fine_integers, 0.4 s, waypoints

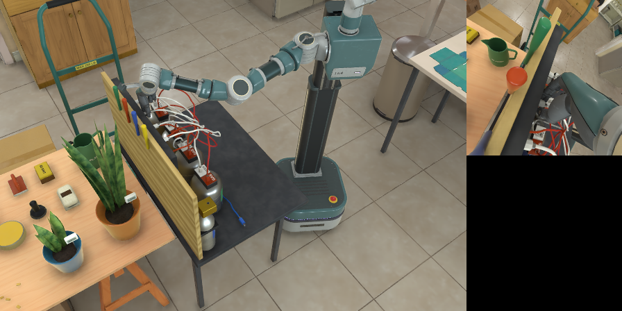R 220 -803 1078, 24 4 -97, -90 -37 -24, 17, tips 12 27 124, 19 60 126, 7 58 127, -10 42 57, -22 42 51. Base. Camera 1500 -564 2334, -64 5 -77, 7 100 1
21966,-80336,107828,-24537,16558,-2747,1660,1196,2709,12445,1885,5958,12638,687,5779,12676,-1042,4200,5657,-2206,4185,5135,0,0,0

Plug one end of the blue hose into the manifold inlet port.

21978,-80312,107852,-24544,16556,-2746,2453,1477,2671,12444,2193,6583,12516,689,6644,12570,-1035,4043,6268,-2088,3923,5832,13,-8,4
